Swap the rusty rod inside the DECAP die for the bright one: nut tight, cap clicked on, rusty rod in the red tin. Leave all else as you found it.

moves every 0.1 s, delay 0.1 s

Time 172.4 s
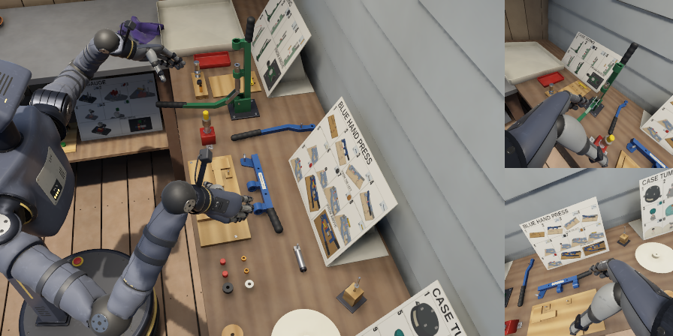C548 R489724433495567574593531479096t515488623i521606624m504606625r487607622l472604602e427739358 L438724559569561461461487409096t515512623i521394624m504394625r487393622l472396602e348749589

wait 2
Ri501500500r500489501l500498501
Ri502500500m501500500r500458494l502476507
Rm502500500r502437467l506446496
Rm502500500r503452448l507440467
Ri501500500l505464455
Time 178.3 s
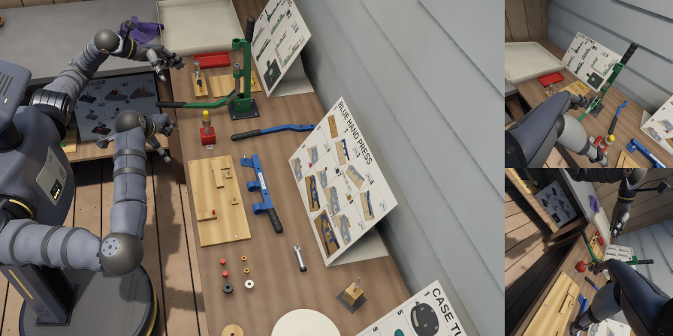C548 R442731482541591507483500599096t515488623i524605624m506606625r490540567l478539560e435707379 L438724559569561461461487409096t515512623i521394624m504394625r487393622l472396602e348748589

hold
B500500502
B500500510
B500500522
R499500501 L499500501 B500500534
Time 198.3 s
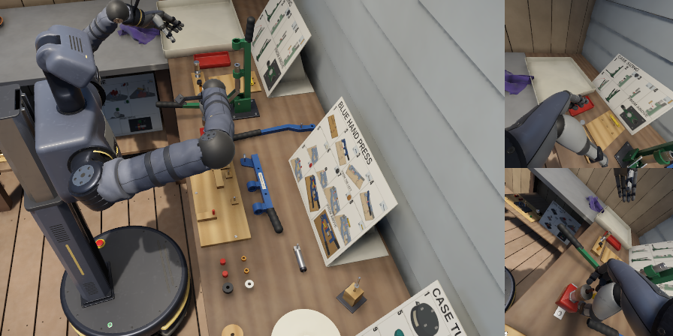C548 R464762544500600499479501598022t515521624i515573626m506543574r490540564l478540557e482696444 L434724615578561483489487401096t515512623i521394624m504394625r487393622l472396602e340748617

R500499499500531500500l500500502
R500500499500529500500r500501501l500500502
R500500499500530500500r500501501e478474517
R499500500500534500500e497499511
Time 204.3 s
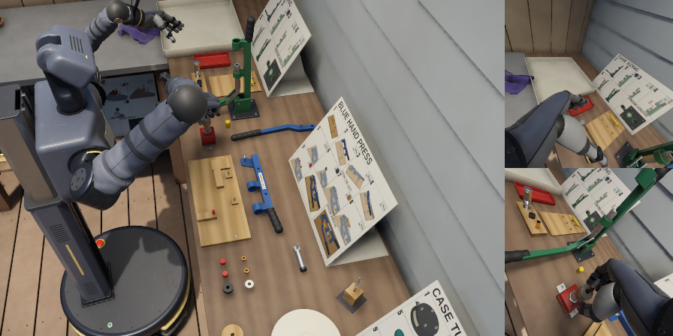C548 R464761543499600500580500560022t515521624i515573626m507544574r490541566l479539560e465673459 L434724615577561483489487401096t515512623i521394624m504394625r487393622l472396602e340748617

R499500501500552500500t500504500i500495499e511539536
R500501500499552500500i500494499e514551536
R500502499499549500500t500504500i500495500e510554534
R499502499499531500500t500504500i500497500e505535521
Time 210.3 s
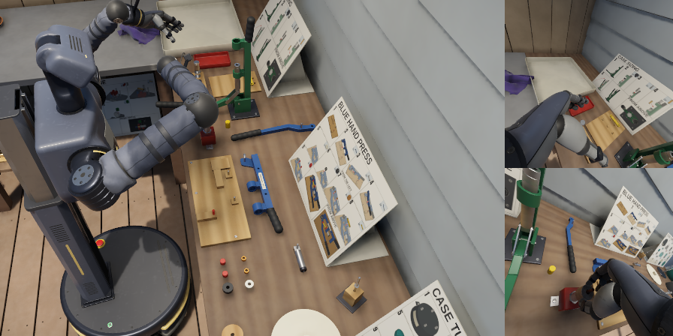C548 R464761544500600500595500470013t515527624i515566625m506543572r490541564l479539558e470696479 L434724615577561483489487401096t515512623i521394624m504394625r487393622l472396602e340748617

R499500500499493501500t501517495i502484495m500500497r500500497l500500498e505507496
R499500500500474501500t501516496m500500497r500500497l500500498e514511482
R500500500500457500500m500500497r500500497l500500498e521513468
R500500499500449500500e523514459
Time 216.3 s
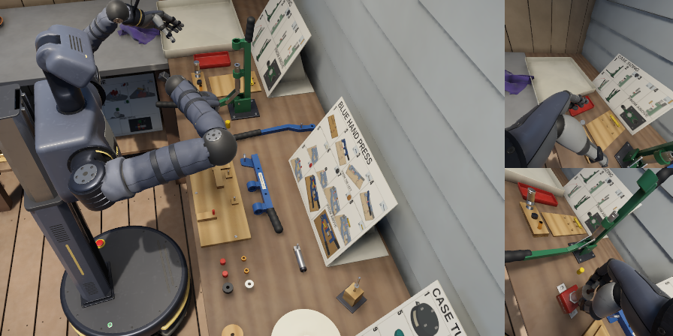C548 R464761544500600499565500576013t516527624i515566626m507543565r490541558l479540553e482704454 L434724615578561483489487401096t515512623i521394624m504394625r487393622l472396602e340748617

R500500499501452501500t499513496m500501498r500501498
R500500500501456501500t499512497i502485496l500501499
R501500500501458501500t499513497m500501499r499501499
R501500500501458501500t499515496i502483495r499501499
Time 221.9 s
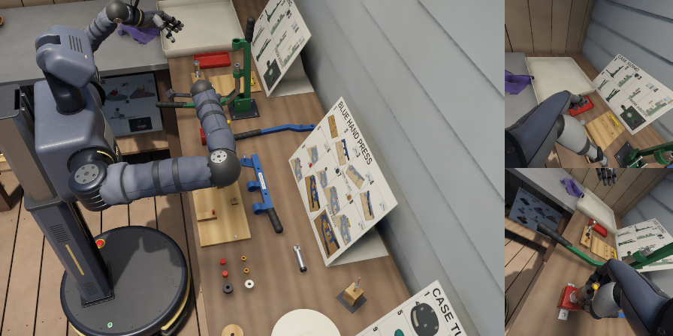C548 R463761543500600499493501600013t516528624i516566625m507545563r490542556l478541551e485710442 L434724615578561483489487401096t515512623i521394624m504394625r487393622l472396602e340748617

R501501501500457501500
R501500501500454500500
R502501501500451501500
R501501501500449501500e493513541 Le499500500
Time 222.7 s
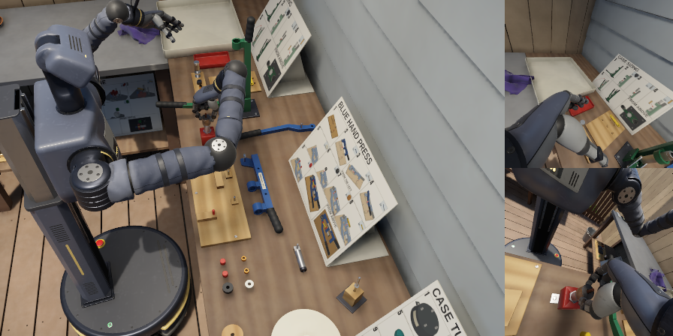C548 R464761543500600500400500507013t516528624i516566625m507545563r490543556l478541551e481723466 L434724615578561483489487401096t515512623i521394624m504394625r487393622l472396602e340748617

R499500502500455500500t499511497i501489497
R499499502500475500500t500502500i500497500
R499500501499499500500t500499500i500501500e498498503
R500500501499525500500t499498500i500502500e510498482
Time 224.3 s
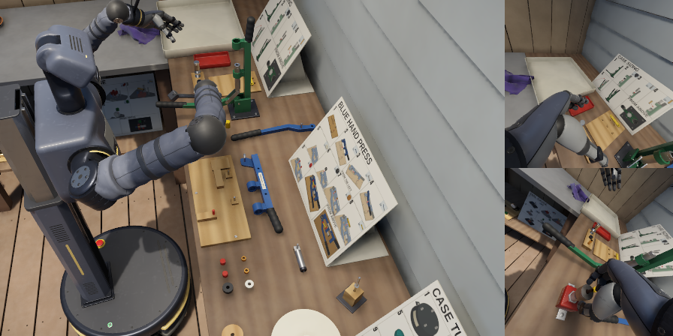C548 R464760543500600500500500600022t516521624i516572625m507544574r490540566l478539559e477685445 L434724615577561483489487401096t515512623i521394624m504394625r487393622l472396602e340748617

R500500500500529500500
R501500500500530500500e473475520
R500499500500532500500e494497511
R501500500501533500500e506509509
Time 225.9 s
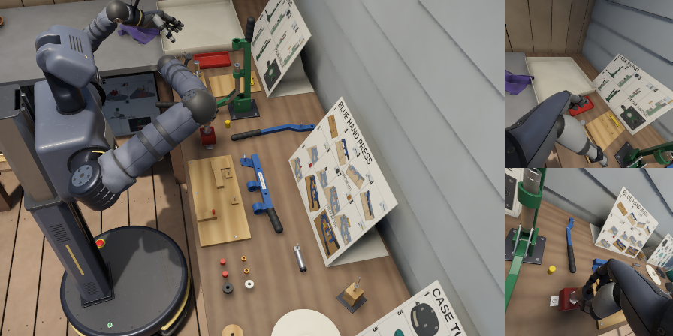C548 R464760544500600500595500470013t515527624i515566625m507544572r490540564l479539557e468693479 L434724615577561483489487401096t515512623i521394624m504394625r487393622l472396602e340748617

R499500499500494500500t501516496i502484496m500500497r500500497e505506496
R499500499500474500500t501515496m500500497r500500497l500500498e519521482
R500500499500456500500i502483495m500500497r500500497l500500498
R500501499500449500500t500514496m500500497l500500498
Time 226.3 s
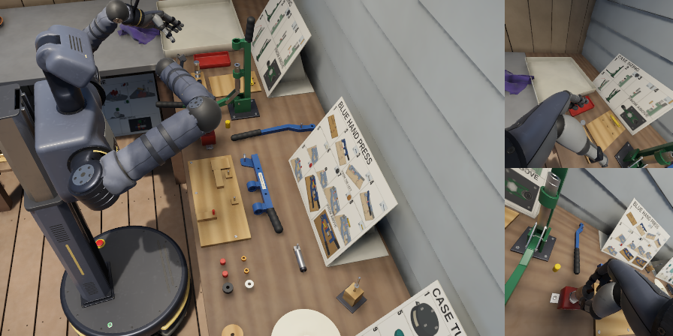C548 R464760544500600499599500486012t516528624i515567625m507544569r490540561l479540555e472697476 L434724616578561483489487401096t515512623i521394624m504394625r487393622l472396602e340748617

R500501499500448500500m500500497r500501497l500501498
R500500499500447501500
R500501499500447501500t499515496i503484495m500500497l500501499
R500501499501449500500m500501498r500501499l500501499e512516458
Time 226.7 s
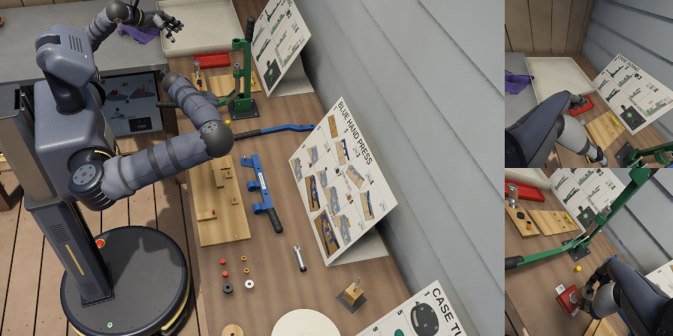C548 R464760544500600499574501567013t516527624i515566625m507544565r490541557l478541552e481701458 L434724616578561483489487401096t515512623i521394624m504394625r487393622l472396602e340748617

R500500499501451500500
R501501499501454501500
R501501500501456501500t499515496r499501499
R501500500500457500500
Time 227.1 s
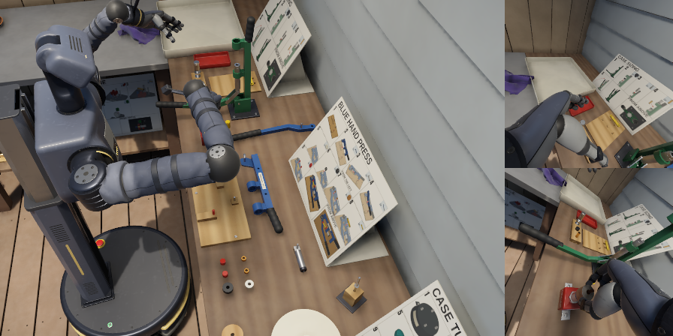C548 R463760543500600499513501599013t516528624i516566625m507545563r490542557l478542551e485708444 L434724615578561483489487401096t515512623i521394624m504394625r487393622l472396602e340748617

R502501500500458500500e502519504
R502501500500458501500
R501501500500455501500
R501501500500451501500e498522531
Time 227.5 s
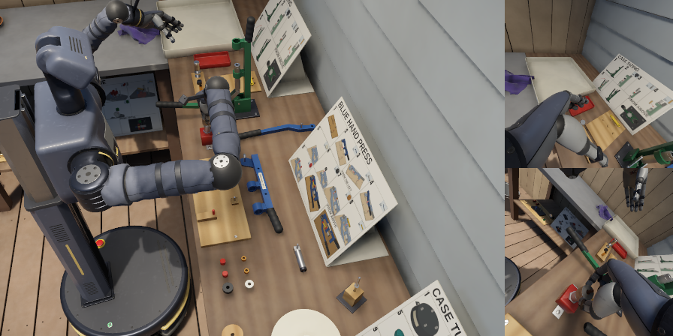C548 R464760543501600499452501588013t516527624i516566625m507545563r490542556l478542551e486717444 L434724615578561483489487401096t515512623i521394624m504394625r487393622l472396602e340748618

R501501501500449501500
R501501501500448501500
R501501501500447500500e486501550
R500501501500447500500e482484550
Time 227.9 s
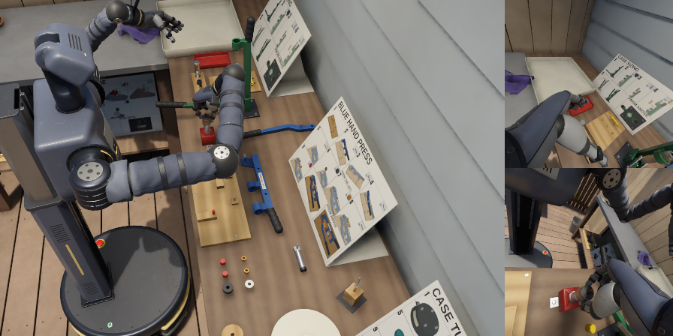C548 R464760543500600500405500530013t515527624i516566625m507545563r490542556l478542551e483724460 L434724615578561483489487401096t515512623i521394624m504394625r487393622l472396602e339748617

R500501501499447500500e477471548
R500500501499451500500e476477544
R500497501499469500500
R500496501
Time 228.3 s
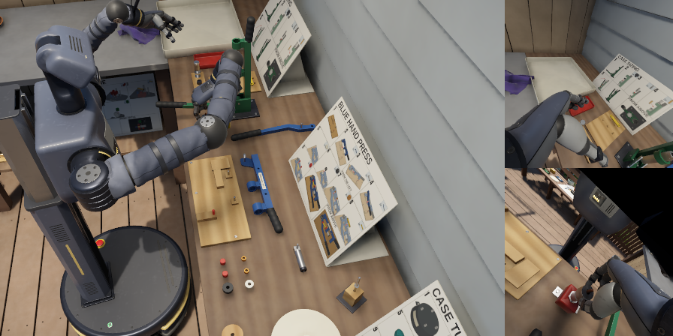C548 R464760543500600500409500459013t515527624i516566625m507545563r490542556l478542551e475716479 L434724615578561483489487401096t515512623i521394624m504394625r487393622l472396602e340748617

R500497501500498500500
hold
hold
hold
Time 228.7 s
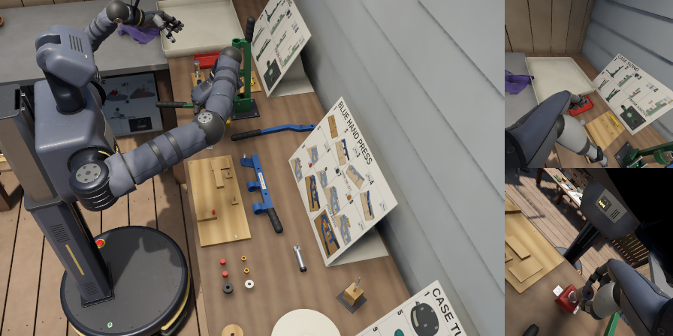C548 R464759544500600500411500455013t514527624i516566625m507545563r490542556l478542551e473715482 L434724615577561483489487401096t515512623i521394624m504394625r487393622l472396602e340748617

R500496499
R499491498
R499482498
R500474499500502500500e497481499
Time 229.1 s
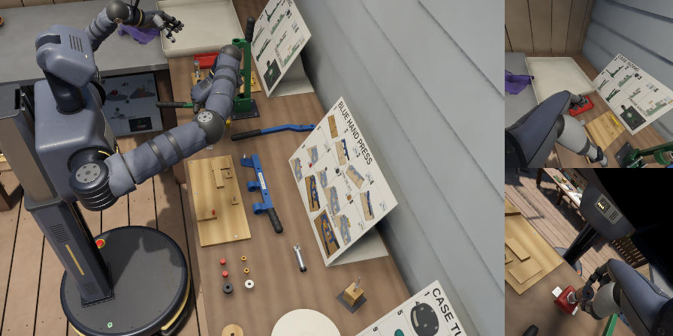C548 R464757543500600500411500455013t514527624i516566625m507545563r490542556l478542551e473714482 L434724615577561483489487401096t515512623i521394624m504394625r487393622l472396602e340748617

R502471499500510500500e500479493
R503474498500520500500e506485485
R509489496500530500500t503516495e513493473
R516507493500537500500e519503462
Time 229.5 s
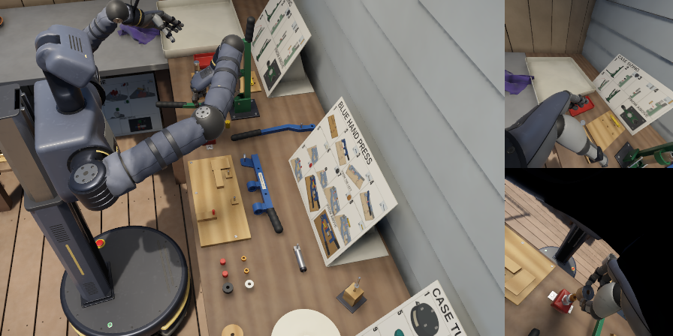C548 R464746543500600500403500475013t513527624i516566625m507545563r490542556l478542551e473707479 L434724616578561483489487401096t515512623i521394624m504394625r487393622l472396602e340748617

R521520490500541500500e522510454
R523528489501543500500e520511447
R521534490501545500500e516510446
R518537491501545500500e512511450
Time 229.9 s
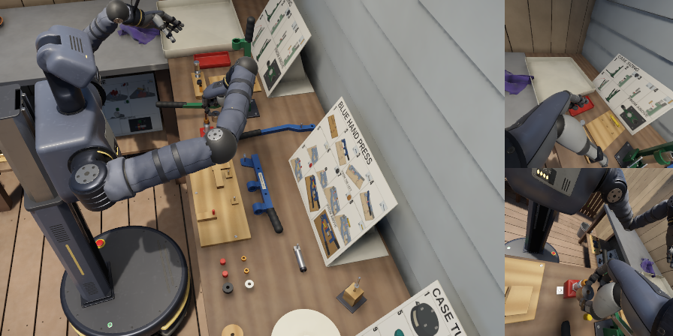C548 R474755539501600499407501536013t514527624i516566625m507545563r490542556l478542551e482709460 L434724615577561483489487401096t515512623i521394624m504394625r487393622l472396602e340748617

R514537493501544500500e507505455
R510536495501544500500e503499463
R506535497501543500500e500491473
R503535499501540500500e497482485
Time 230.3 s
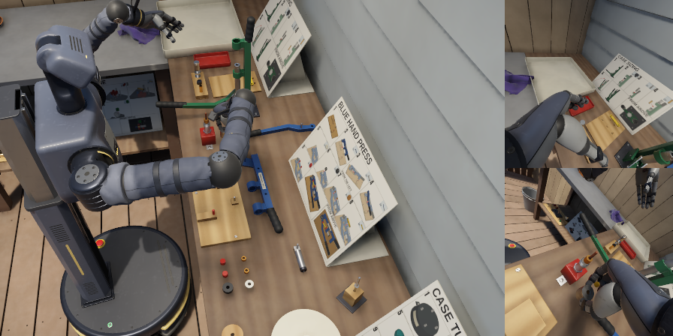C548 R479771537500600499449501586013t514527624i516566625m507545563r490542556l478542551e486711442 L434724615577561483489487401096t515512623i521394624m504394625r487393622l472396602e340748617

R501528499501526499500e497485496
R500521499500512499500t502512497i501488497
R500512500t501504499i500496499
R500505500t500499500i500501500
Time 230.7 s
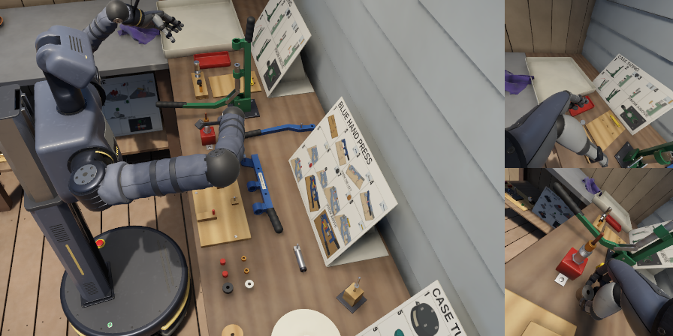C548 R480782536500600499480501598014t514527624i515566625m507545563r490542556l478542551e485706439 L434724615577561483489487401096t515512623i521394624m504394625r487393622l472396602e340748617

Rt500498500i501502500
Rt500497500i501503500
Rt500496500i500504500
Rt500495500i499505500m500499505r500499502l500499501
Ri499504500m500500506r500498506l501498505
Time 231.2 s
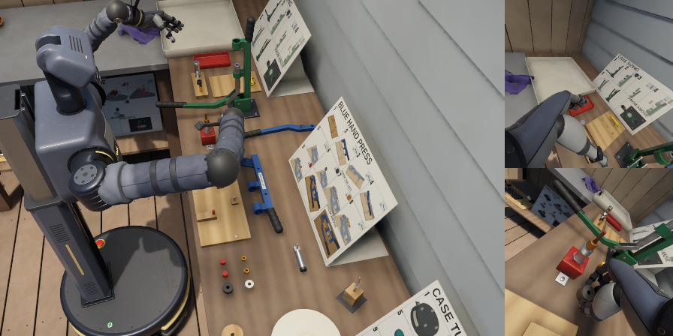C548 R480782536500600499480501598019t514523624i516570625m507545563r490542556l478542551e485707439 L434724615577561483489487401096t515512623i521394624m504394625r487393622l472396602e340748617

Rt501497500m499500506r500500505l500499504
R500494500i500501500m499500506r500500503l500499502
R500484500i500501500m500499505r500500502l500500502
R498474500501499498500t500505500i500496500r500499505l501499504
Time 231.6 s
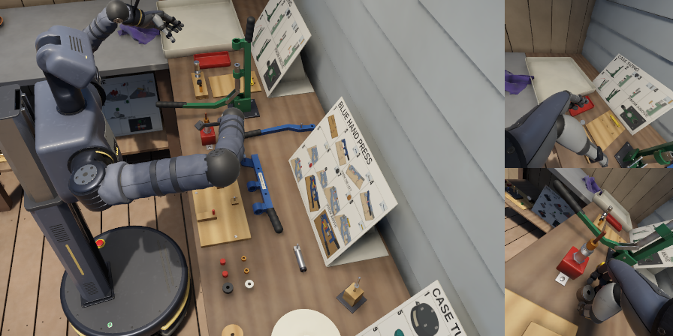C548 R480781536500600499480501598025t515519624i515574625m506544571r490541562l478540555e485706439 L434724615577561483489487401096t515512623i521394624m504394625r487393622l472396602e340748617

R494468501503496493500t500505500r500499504e494477495
R486463504504493488500i500496500m500500501e490466498
R476460509505492484500t500502500i500497500
R470460512506491483500i500499500
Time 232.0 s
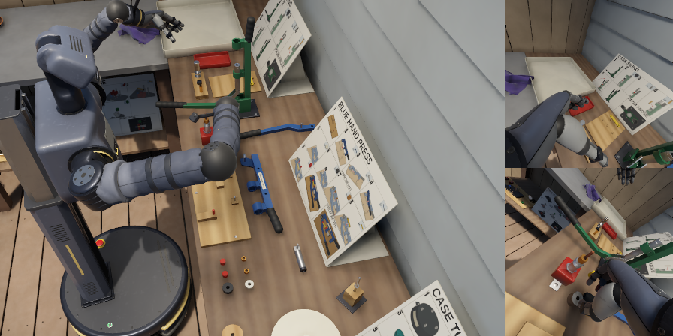C548 R477768537510599504474499597018t515524624i515571625m507543574r490540566l479539559e482697437 L434724615577561483489487401096t515512623i521394624m504394625r487393622l472396602e340748617

R469462511505491484500t500502500i500497500
R475475509505492485500t500500501i499500500e478462510
R482496506505493485500t500503500i500496500m500500499e480470514
R489511503504494489500t500499500i500501500m499500500e490486513
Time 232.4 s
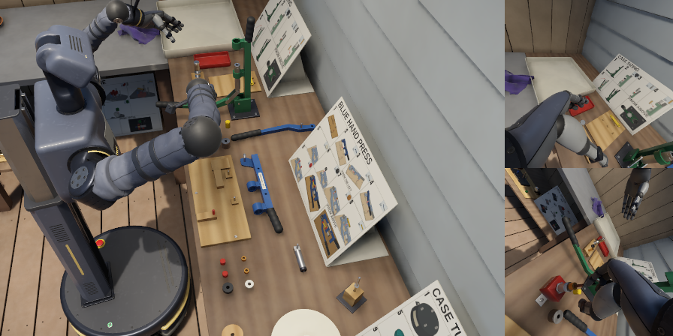C548 R467753542530594513463499593016t515525624i515568625m507543574r490540566l479539559e473679441 L434724615578561483489487401096t515512623i521394624m504394625r487393622l472396602e340748617

R495518501502497495500e501502509
R499520500500499499500t500504500i500495500m500500501
R500518499i500495500
R500512500i500495500
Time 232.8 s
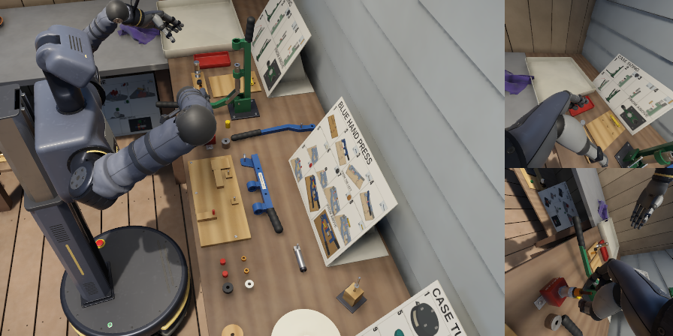C548 R463759543541589520457500590015t515526624i515568625m506543574r490540566l479539559e472677445 L434724615577561483489487401096t515512623i521394624m504394625r487393622l472396602e340748617

R500505500t499504500i500495500
R500501500
Rt500504500
Rt501502499i501497499m500500499
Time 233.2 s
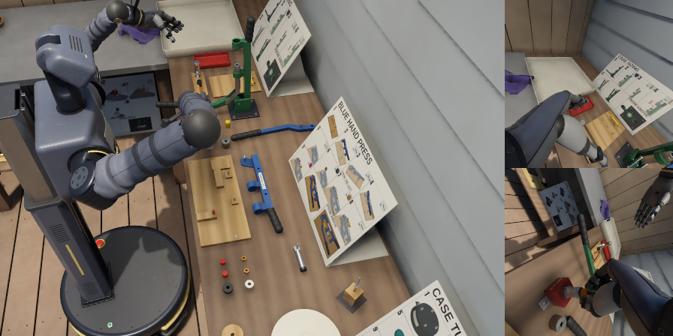C548 R463762543541589520457500590006t515531624i515561626m506543575r490540566l479539559e474680446 L434724615578561483489487401096t515512623i521394624m504394625r487393622l472396602e340748617

R500493500t501506498i501492497m500500498r500500498l500500499
R500482500t501510497i502489496m500500497r500500497l501500497
R500471499500501500500t501511497m500500497r500500497
R500464498500503500500m500500497r500500497l501501497e483476490
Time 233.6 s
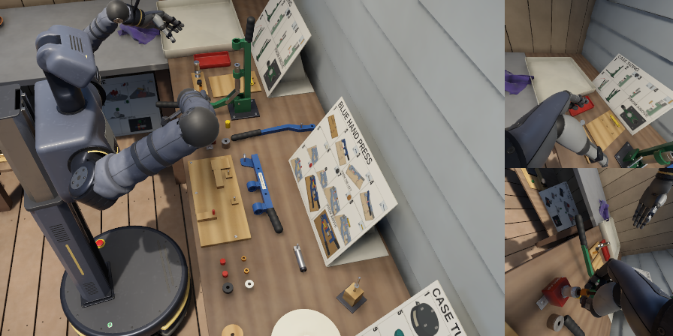C548 R463759543541589520457500590004t515532624i516559625m506544573r490540564l479539558e472677445 L434724615577561483489487401096t515512623i521394624m504394625r487393622l472396602e340748617

R504462494500506500500m500500497r500500497e484479485
R511464486500509500500m500500497r500500497l500500498e487484477
R519471474500511500500m500500497r500500497l500500498e491490468
R527482462500511500500e494497459
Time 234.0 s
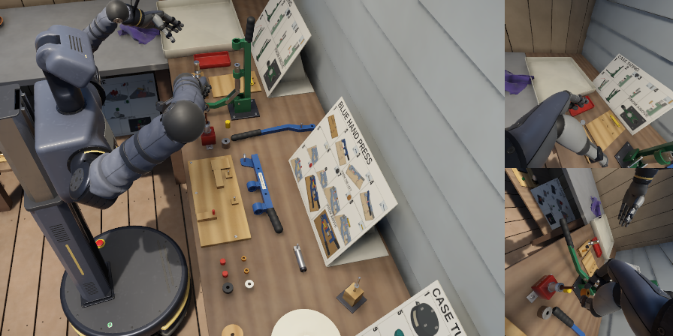C548 R465743540543589516465500594004t515532624i516559625m506544569r490540561l479540555e465668438 L434724616578561483489487401096t515512623i521394624m504394625r487393622l472396602e340748617

R532492453500511500500m500500497r500501497l500501498e495503453
R534498450500511500500e495508452
R535499451500511500500m500500497e495512454
R535500451499511500500m500501498r500501499l500501499e493515456
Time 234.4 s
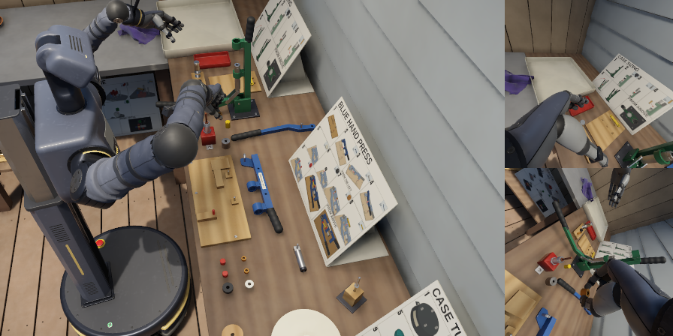C548 R479738521545589509481499598004t515532624i516559625m507544565r490541557l478540552e463669418 L434724615578561483489487401096t515512623i521394624m504394625r487393622l472396602e340748617

R535500451499511500500e493519456
R534500451499511500500e496528456
R535500450499511500500m500500499r500501499e496531459
R536500450500511500500e494533462
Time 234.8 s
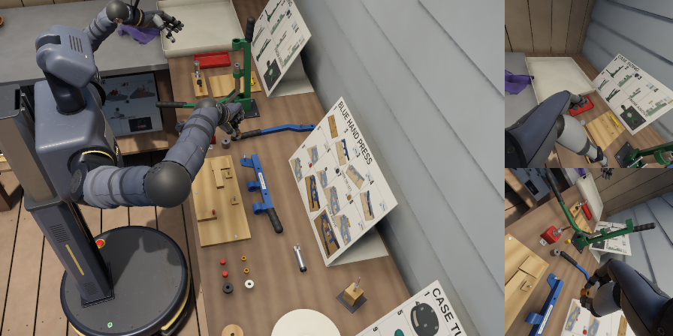C548 R494738500545589502497500600005t515532624i516559625m507545563r490541557l478541551e461678398 L434724615578561483489487401096t515512623i521394624m504394625r487393622l472396602e340748617

R535500451500512499500
R534500451499512499500
R535499451499511500500e490526476
R535499451499511500500
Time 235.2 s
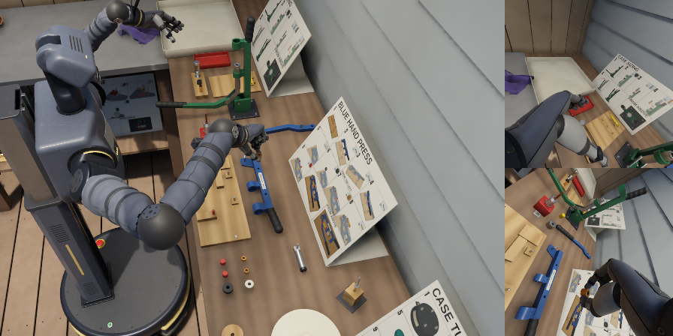C548 R510738478546589494514500599005t515532624i516559625m507545563r490542556l478541551e457691383 L434724615578561483489487401096t515512623i521394624m504394625r487393622l472396602e340748617

R535500451499511500500
R535500451500511500500
R535500451500511500500
R535499451499511499500e493507492
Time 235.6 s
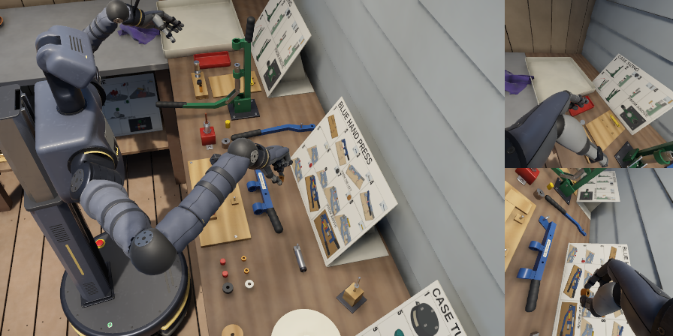C548 R525739456543589487530500595005t515532624i516559625m507545563r490542556l478541551e453701375 L434724615577561483489487401096t515512623i521394624m504394625r487393622l472396602e340748617

R535499451499511499500e495504495
R535499451500511499500e498504497
R535500451500511500500e502508499
R536499451499511500500
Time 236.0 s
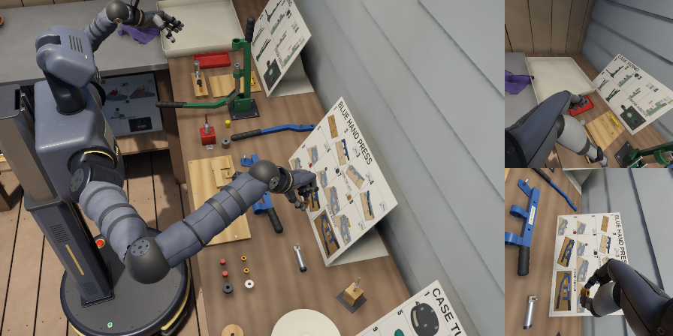C548 R541738435541589479545500589005t515532624i516559625m507545563r490542556l478541551e451704372 L434724615578561483489487401096t515512623i521394624m504394625r487393622l472396602e340748617

R536500450499511500500
R536499451500511499500
R535501452500511499500
R534505452499512499500e515497513
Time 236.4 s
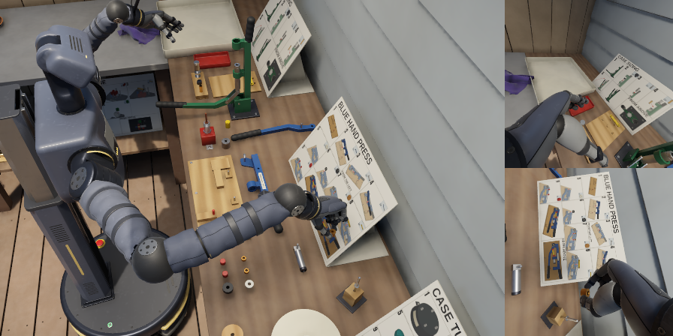C548 R557738413536589473559500581005t515532624i516559625m507545563r490542556l478541551e455705375 L434724615578561483489487401096t515512623i521394624m504394625r487393622l472396602e340748617

R530513459499512499500e514498513
R522524471499511499500
R513528484499509499500
R506522494500506499500
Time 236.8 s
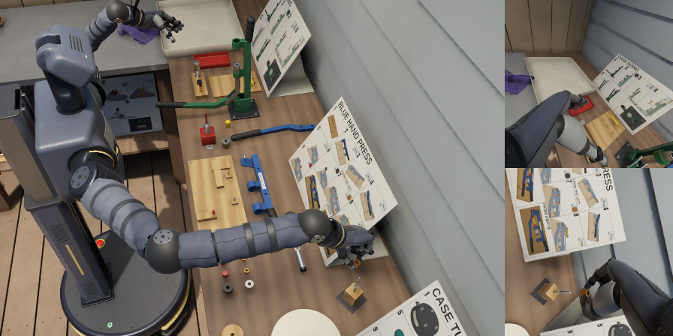C548 R569744395531589467572501569005t515532624i516559625m507545563r490542556l478541551e461706380 L434724615578561483489487401096t515512623i521394624m504394625r487393622l472396602e340748617

R501513499
R500507501500501500500
R500504501
R500502500
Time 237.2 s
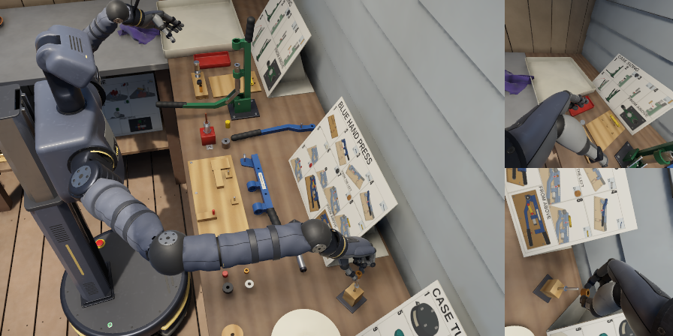C548 R571751393530589465576500565005t515532624i516559625m507545563r490542556l478541551e462708380 L434724615578561483489487401096t515512623i521394624m504394625r487393622l472396602e340748617

R500501500
hold
hold
R500499500500501500500
hold
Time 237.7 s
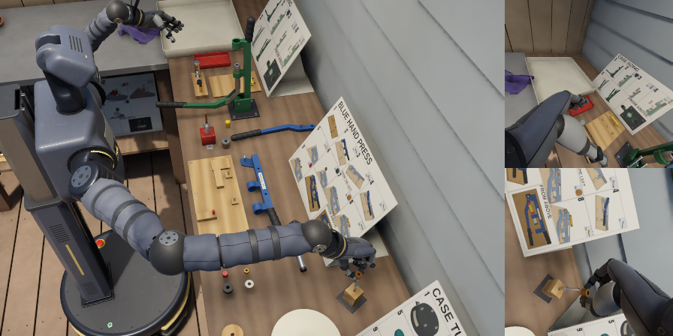C548 R571752393530589465576500565005t515532624i516559625m507545563r490542556l478541551e462708380 L434724615577561483489487401096t515512623i521394624m504394625r487393622l472396602e340748617

R500500500
hold
R501500501
R504500502
R506501502
